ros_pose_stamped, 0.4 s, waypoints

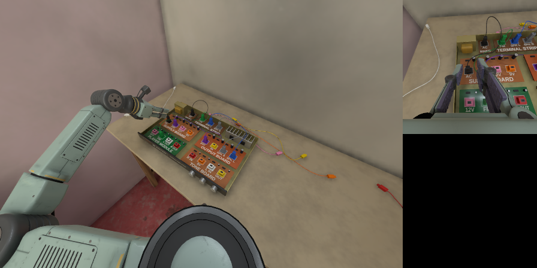R 762 188 114, 61 -42 -67, -61 -79 -6, 30. Base. Camera 235 0 548, 67 0 -75, 0 -100 0
pose: {position: {x: 0.7617, y: 0.1877, z: 0.1142}, orientation: {x: 0.860, y: -0.310, z: 0.392, w: 0.105}}
gripper: {position: 0.0300}
base: {forward: 0.0000, left: 0.0000, turn_left: 0.000}

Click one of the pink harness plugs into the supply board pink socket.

pose: {position: {x: 0.7396, y: 0.1161, z: 0.1511}, orientation: {x: 0.765, y: -0.516, z: 0.385, w: 0.028}}
base: {forward: 0.0000, left: 0.0001, turn_left: 0.000}
